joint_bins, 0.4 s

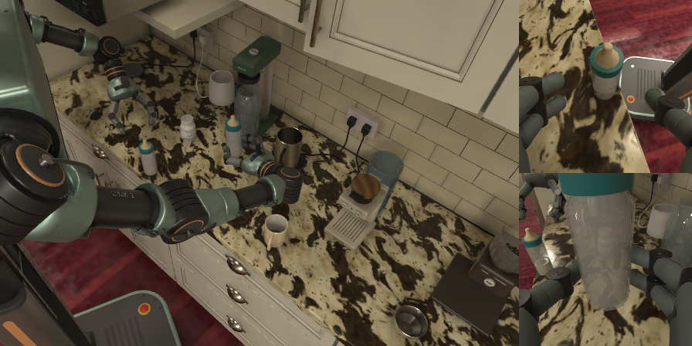R joints 35 -12 36 66 -85 -18, 521 116 1005, -17 96 -24, 99 17 0, 37, tips 0 -27 145, 12 27 147, -12 26 146. L joints -32 62 94 115 -64 -18, 300 356 957, 7 -74 -67, -100 -9 0, 72, tips 0 45 145, 12 -44 146, -12 -44 146. Torso joints 880. Camera 184 -630 1830, 32 57 -75, 90 -44 5

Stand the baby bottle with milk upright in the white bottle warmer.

128 128 127 128 128 128 44 128 128 128 128 128 128 128 128 128 151 79 125 73 110 146 116 128 124 128 128 132 128 128 132 128 128
